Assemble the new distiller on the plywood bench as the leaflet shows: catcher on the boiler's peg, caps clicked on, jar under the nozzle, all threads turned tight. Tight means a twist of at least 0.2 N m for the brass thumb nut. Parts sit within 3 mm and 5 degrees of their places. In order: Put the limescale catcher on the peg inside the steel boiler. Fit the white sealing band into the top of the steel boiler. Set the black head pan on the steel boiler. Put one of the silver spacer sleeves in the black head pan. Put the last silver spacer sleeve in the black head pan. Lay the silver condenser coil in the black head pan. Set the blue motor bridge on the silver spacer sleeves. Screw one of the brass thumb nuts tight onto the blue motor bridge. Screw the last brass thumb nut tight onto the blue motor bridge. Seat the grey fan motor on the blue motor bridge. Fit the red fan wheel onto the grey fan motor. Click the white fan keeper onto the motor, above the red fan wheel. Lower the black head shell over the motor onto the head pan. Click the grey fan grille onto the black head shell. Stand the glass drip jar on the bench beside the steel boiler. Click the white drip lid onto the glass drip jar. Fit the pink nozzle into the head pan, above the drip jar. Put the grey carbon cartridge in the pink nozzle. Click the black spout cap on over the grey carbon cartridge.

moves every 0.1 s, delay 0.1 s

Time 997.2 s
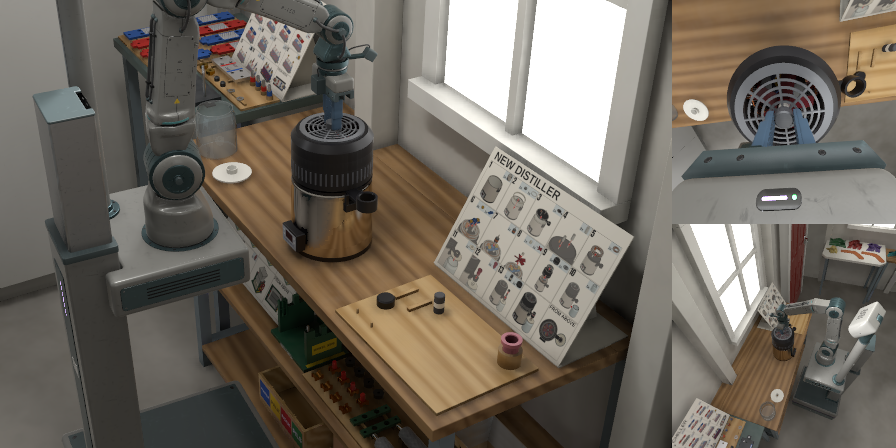C533 R501763758500600500547500412026e429671720

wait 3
R500501500
R500503500
hold
hold
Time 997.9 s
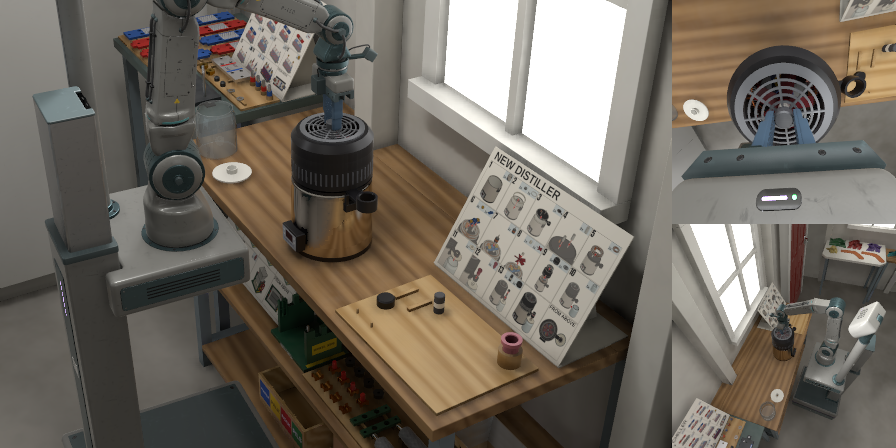C533 R501764758500600500547500412026e429671720

hold
R500500499500500500512
hold
hold
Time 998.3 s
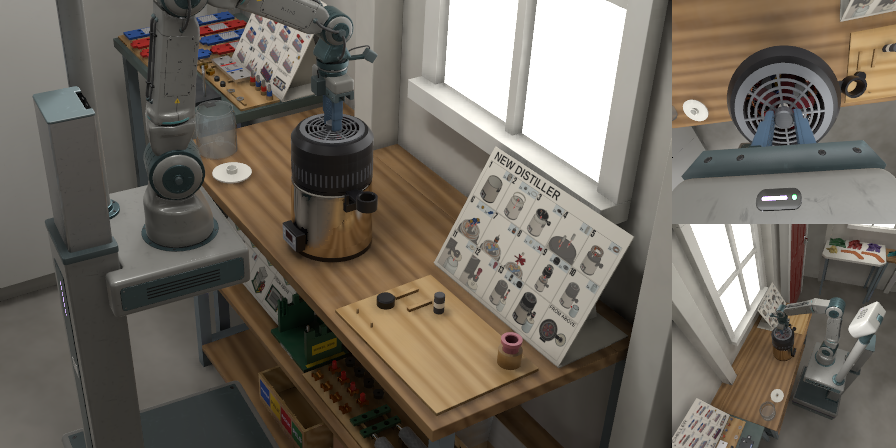C533 R501764758500600500547500412038e429671720

R500500500
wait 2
R499487502500499500540
R497476505500498500540
R489475515500496500540
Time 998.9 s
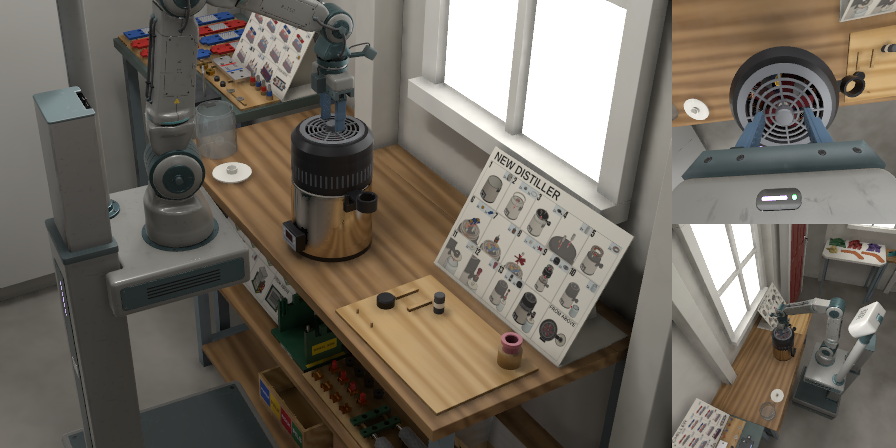C533 R501759759500600500548500412078e427670719

R481483526500492500532
R472495540500488500500
R466504548500486500500
R462510552500485500500
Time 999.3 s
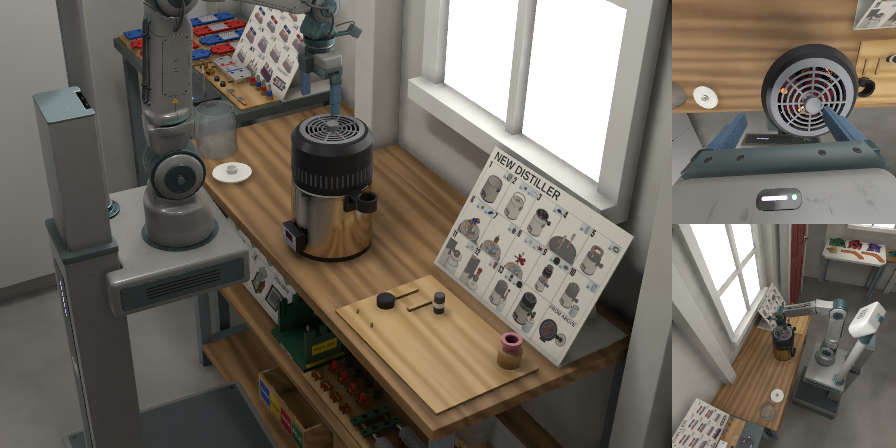C533 R490756773500600500561500420110e424670720

R462513552500485500500
R463516551500485501500
R464518551500485501500
R465521551501485500500
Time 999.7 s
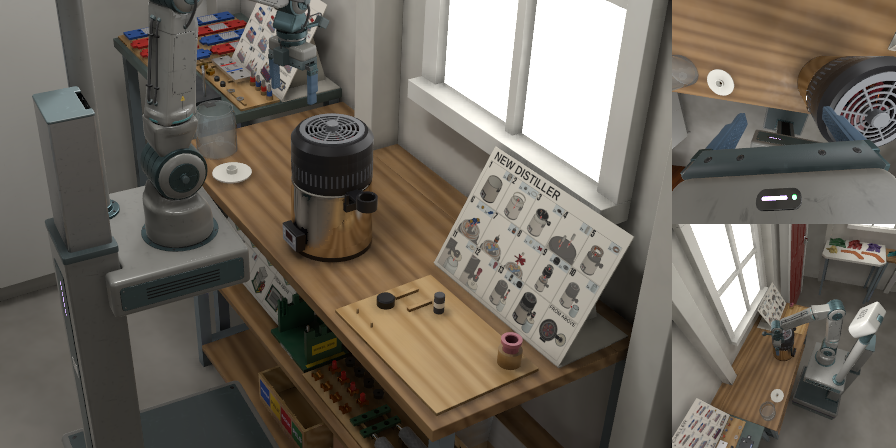C533 R476761791500600499574500433110e427671723

R464522550501485500500
R464522549501485500500
R464522550500485500500
R464523550500485500500
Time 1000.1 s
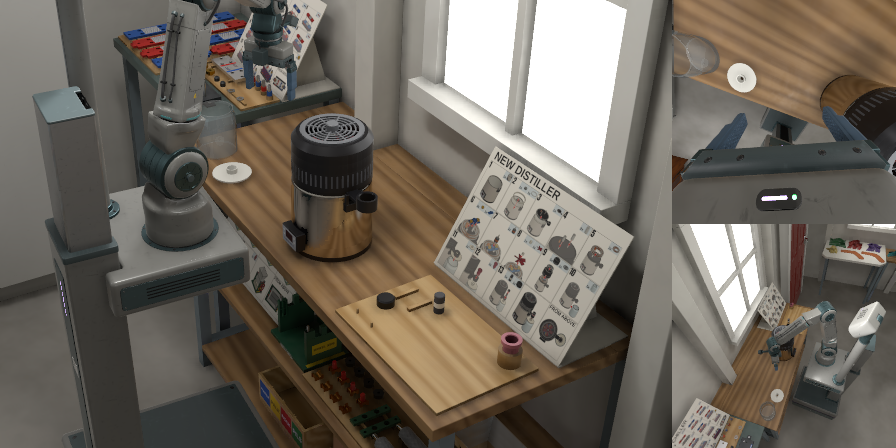C533 R459771814500600500588500453110e437674737

R464523550501485500500
R464522550501485500500
R464522550501485500500
R464522550500485500500
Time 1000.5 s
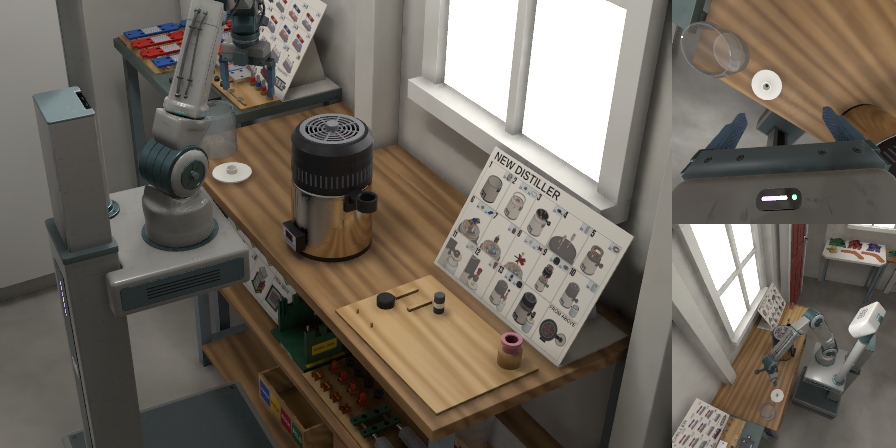C533 R443780834500600500596500473110e444682755

R465522550500485500500
R464522550501486500500e502532547
R465522549501486500500
R467524546501486500500
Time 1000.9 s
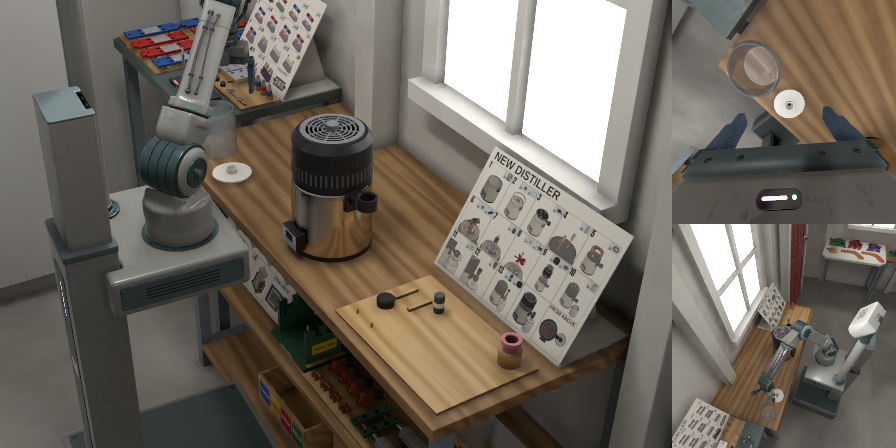C533 R430788852500600499600500490110e444691770

R471526541501487500500
R481526527501492500500
R492523513
R499514503501499500500
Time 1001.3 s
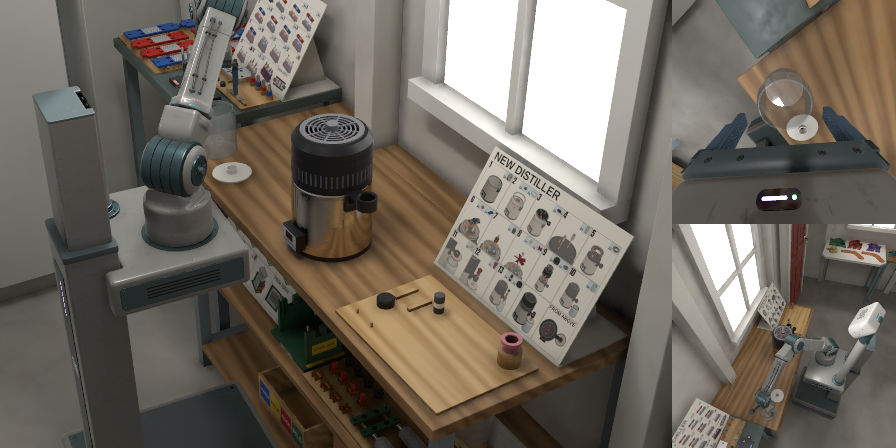C533 R419800866500600500600500505110e440707787

hold
hold
hold
hold
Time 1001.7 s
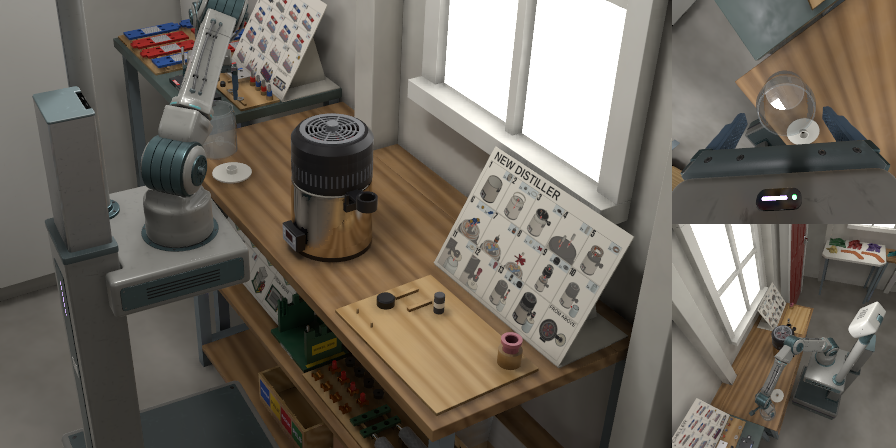C533 R419801866500600500600500506110e440707788

hold
R502507496
R503515493
R503519494
R501517497
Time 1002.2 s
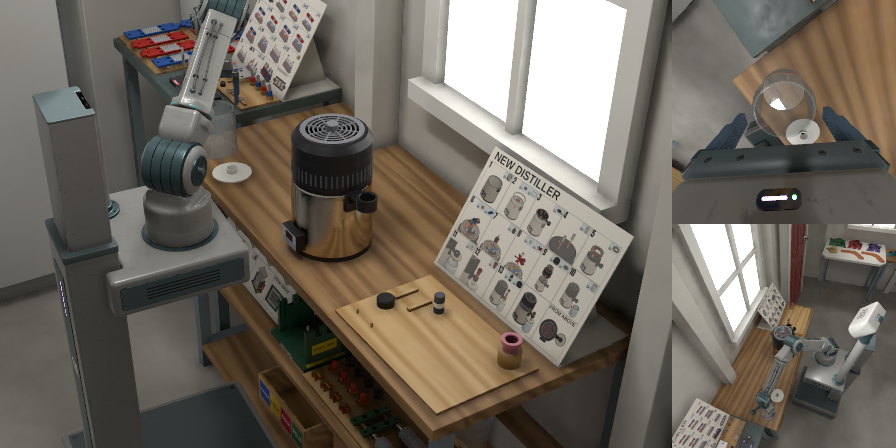C533 R420806864500600500600500505110e441708788

R500510500
hold
hold
hold
R500500500500500500474
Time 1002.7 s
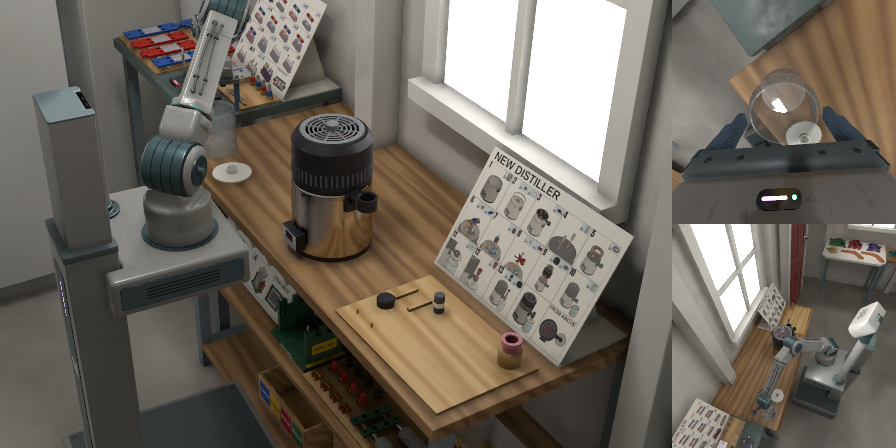C533 R420809864500600500600500505110e441709789

hold
hold
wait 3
R503488499500499500500
R509477497500497500500
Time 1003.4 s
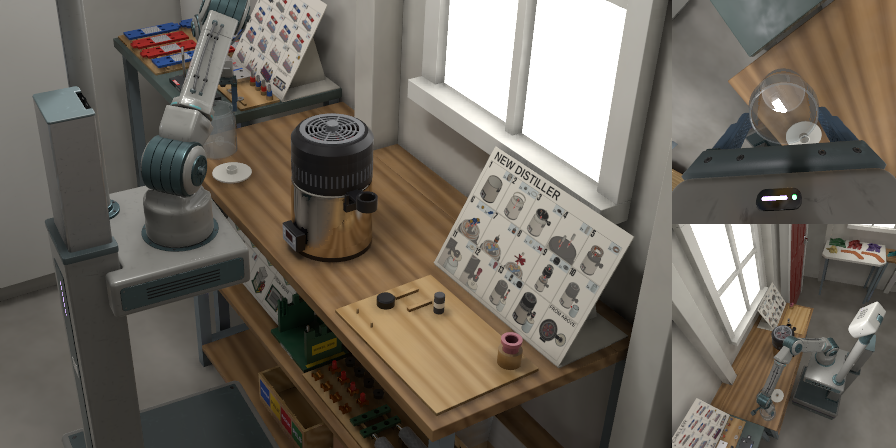C533 R420809864500600500600500506097e441708788

R525475493500491500500
R542484488500485500500
R558493486499480500500
R565497484499477500500
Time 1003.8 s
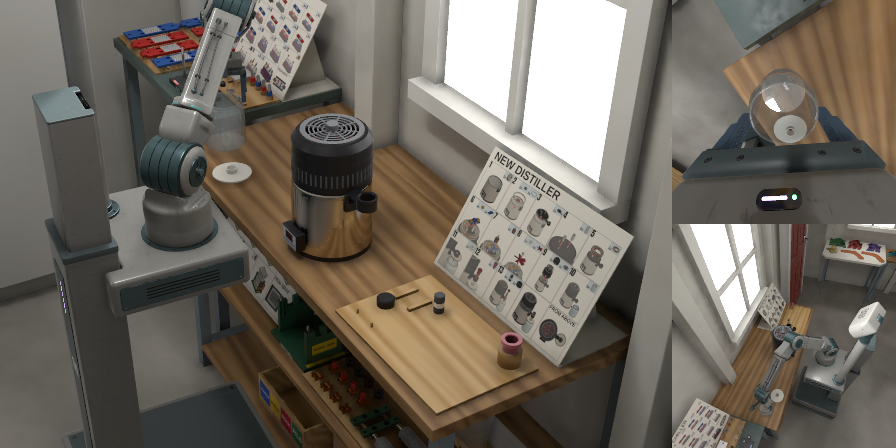C533 R432801861500600500598500521097e450704782

R567499482499476500500
R568499481500476500500e539503478
R567499480500477500500e538505477
R567499478500478500500e536505476
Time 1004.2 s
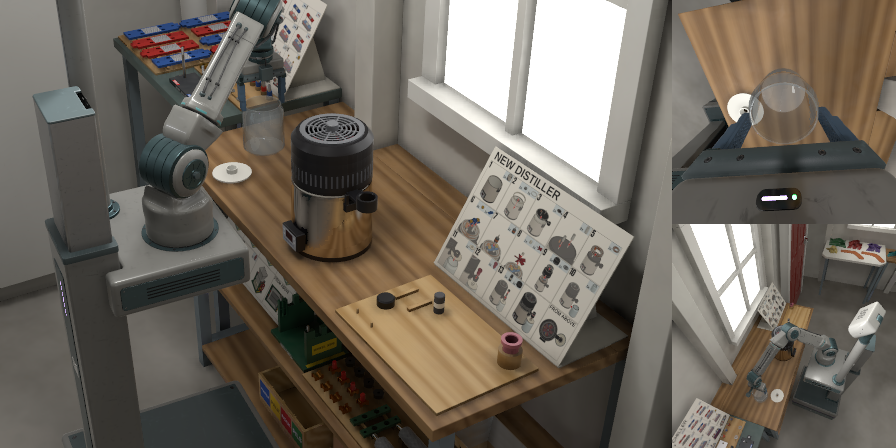C533 R460801855500600500585500553097e466705773

R564499473499479500500
R562499468499481500500
R559499463500483500500
R556499459500486500500
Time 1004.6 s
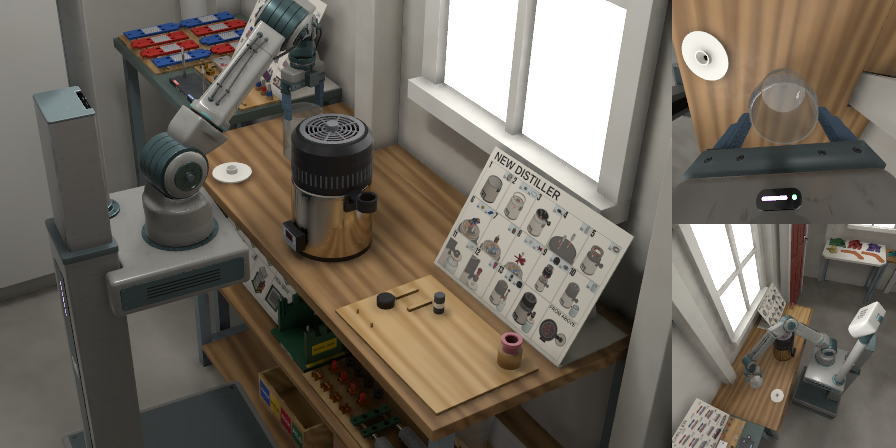C533 R483801846500600500569501573097e476706765

R552499453500488500500
R548499449499491500500
R545499446499493499500e515494458
R542498444500495499500
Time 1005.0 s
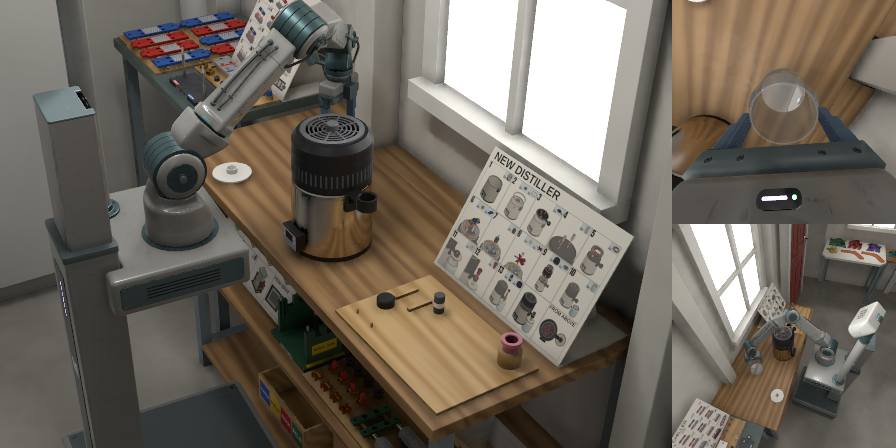C533 R505801828499600500555500584097e484705751

R539499442500496500500
R538499441500497501500
R538499441499497501500
R538499441499497500500
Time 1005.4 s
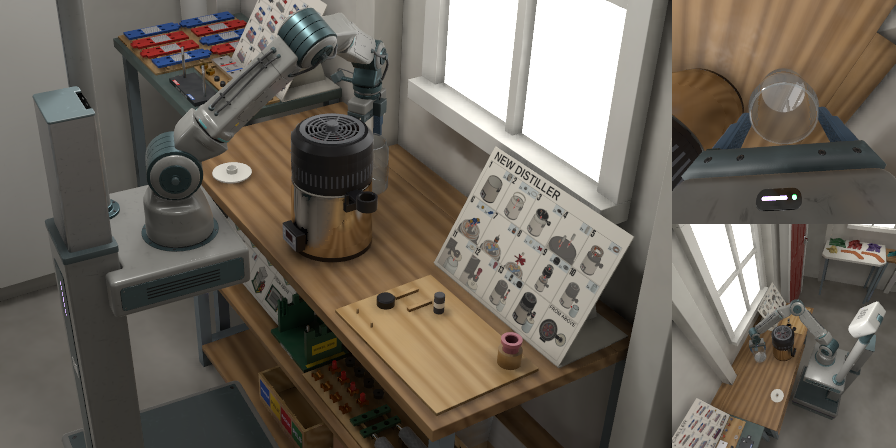C533 R523801805500600500549500587097e489702733

R538498441500497500500
R537499441500497500500
R534499439500497500500e504504462
R529499437499497500500
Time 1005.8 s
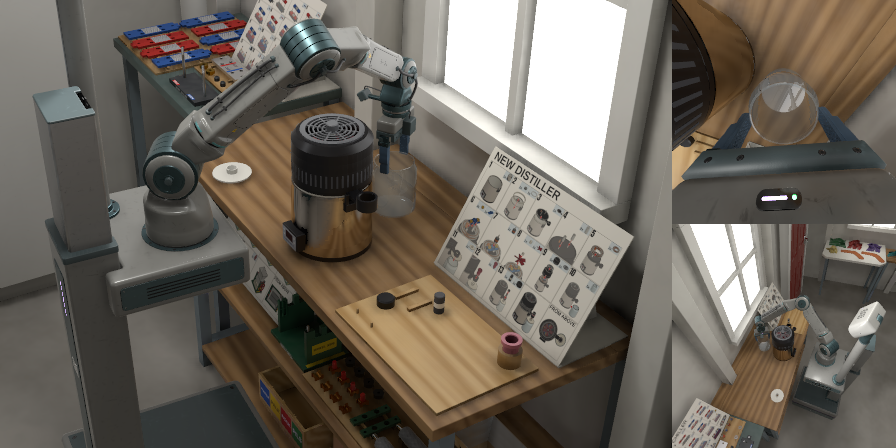C533 R539801781500600500545500589097e491702718

R520498434500497500500
R510499432500498500500
R494499433
R479499436499499500500
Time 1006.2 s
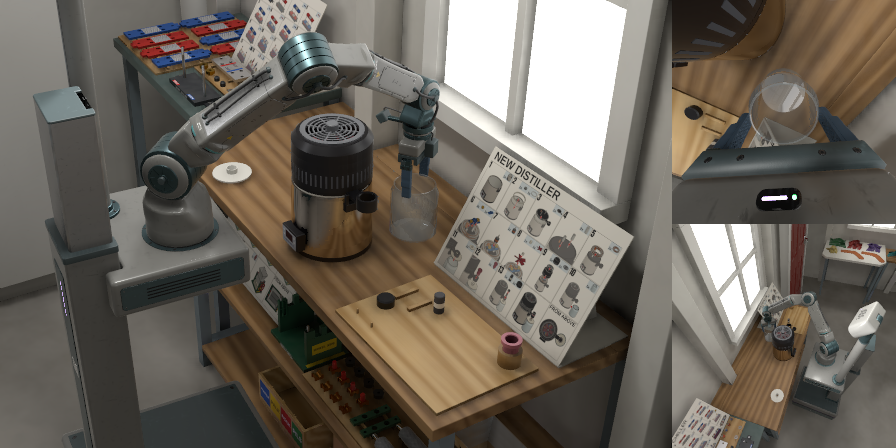C533 R548801754500600500541500591097e490702702

R465499441
R458500447e462478471
R454504462500500501500e465481480
R455508479
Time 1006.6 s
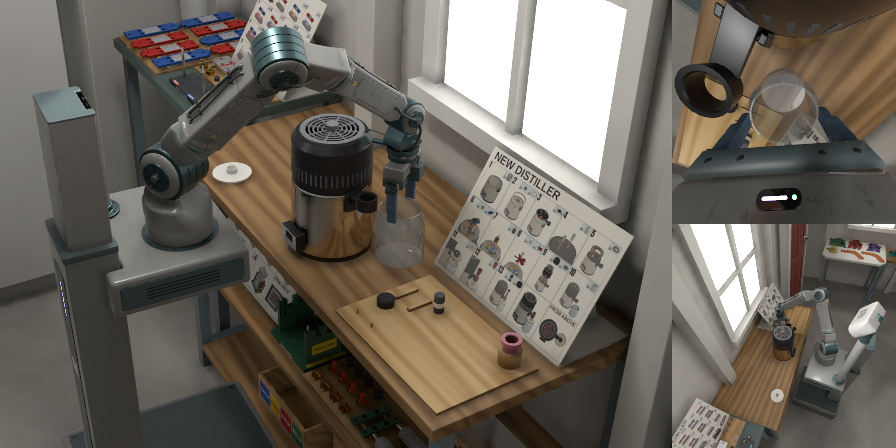C533 R537801730501600500540500591097e476693689

R462510496
R472509505
R485506505
hold
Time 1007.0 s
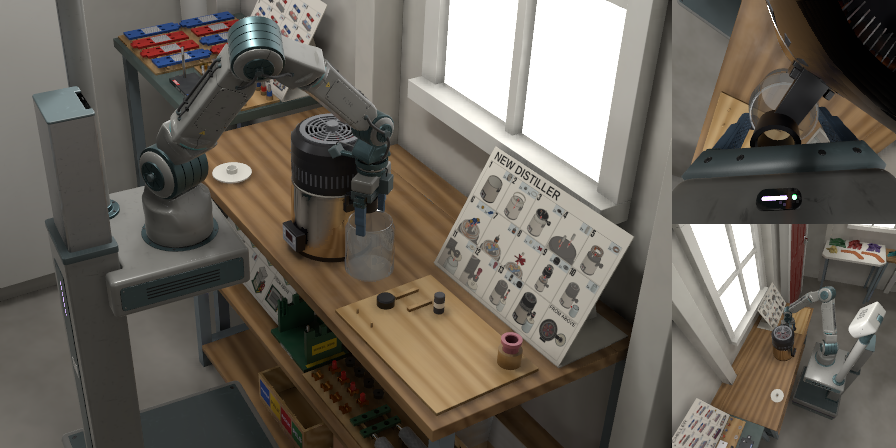C533 R522805725500600500540500591097e467688687

hold
hold
hold
R500499499
R501501497501500500500
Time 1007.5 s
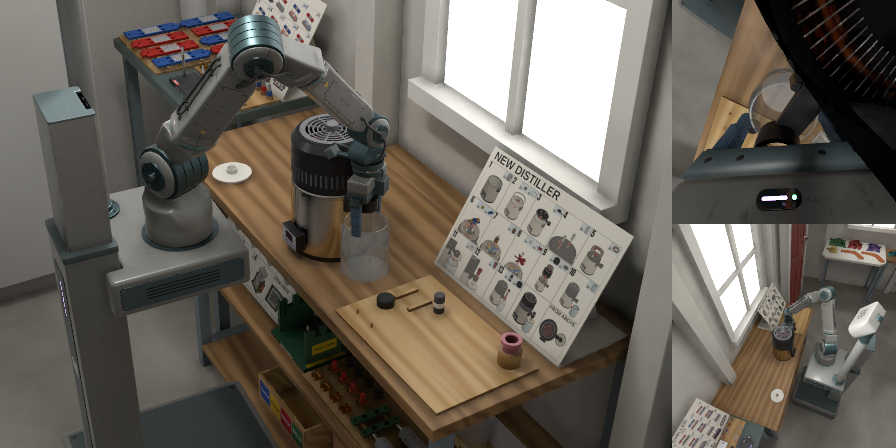C533 R520806725500600500540500592097e467688688

R502502496502500501500
R501503497502500501500
R501503498
R500504500
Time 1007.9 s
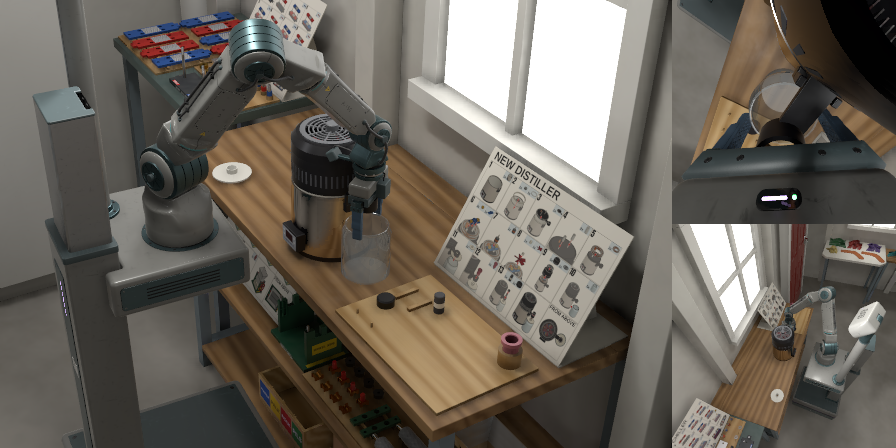C533 R521807724499600502540499592097e468689685

R500505500
R499505500
R500499500
hold
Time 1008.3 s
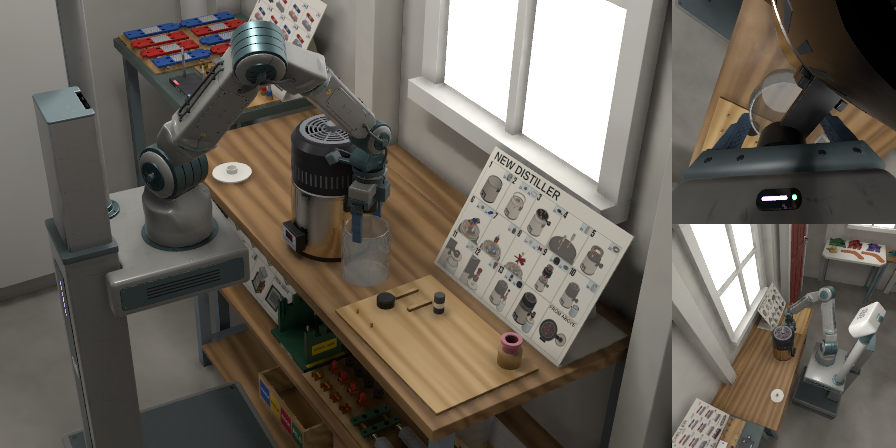C533 R521809724499600502540498592097e469689685

hold
hold
hold
hold
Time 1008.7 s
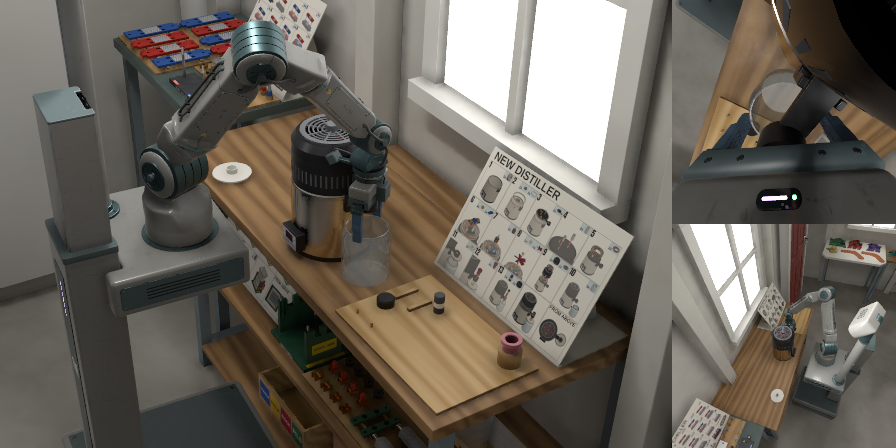C533 R521808724499600502540499592097e469689686

R500500500500500500513
hold
hold
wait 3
R500487500
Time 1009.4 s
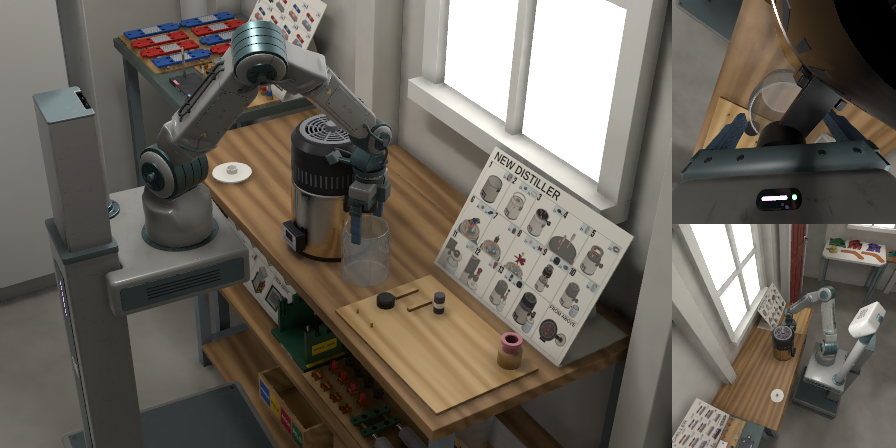C533 R521809724499600502540499592110e469689686

R500471500
R499453499
R499443500
R498436502
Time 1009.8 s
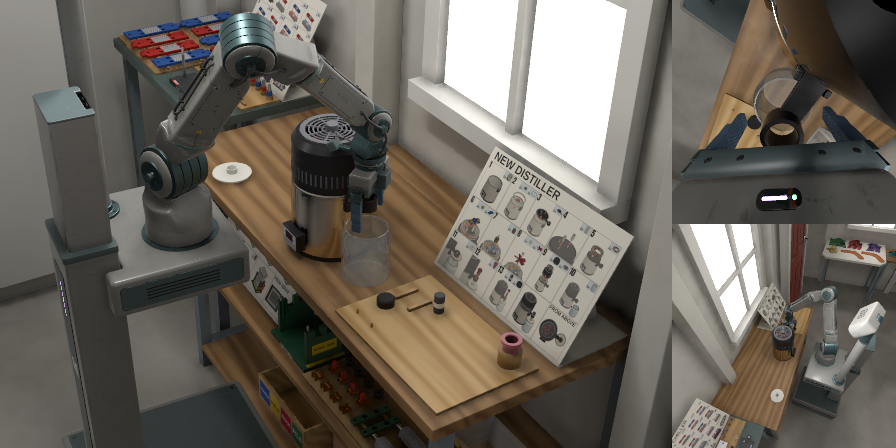C533 R521798724499600502540499592110e462685687

R496435505500501500500
R492435511500502500500e461481523
R488437516500503501500
R486441518500503501500
